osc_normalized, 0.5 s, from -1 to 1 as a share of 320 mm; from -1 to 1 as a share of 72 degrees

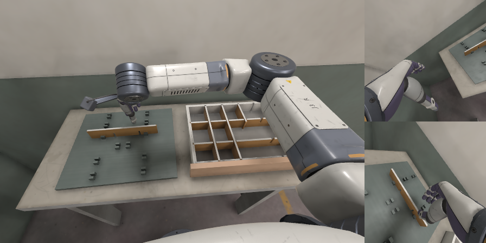R 520 93 950, 0 0 -100, 93 38 0, 31, tips 15 24 124, 21 69 125, 4 70 125, -13 71 122, -28 72 110. L 370 504 1149, 0 0 -100, -100 0 0, 96, tips 15 12 123, 21 -106 124, 4 -106 125, -13 -107 122, -28 -104 102. Base. Head -11 50. Camera 126 -15 1351, 63 -13 -76, -19 -98 0

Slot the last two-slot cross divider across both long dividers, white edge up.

[0.030, 0.132, -0.076, -0.001, 0.000, -0.218, 0.36, 0.000, 0.000, 0.000, 0.000, 0.000, 0.000, 0.000, 0.000, 0.000, 0.000, 0.000, 0.000, 0.000, 0.000, 0.000, 0.000, 0.000, 0.000, 0.000, 0.000, 0.000, -1.00, 0.000, 0.000, 0.000, 0.000, 0.000, 0.000, 0.000, 0.000, 0.000, 0.000, 0.000, 0.000, 0.000, 0.000, 0.000, 0.000, 0.000, 0.000, 0.000, 0.000]
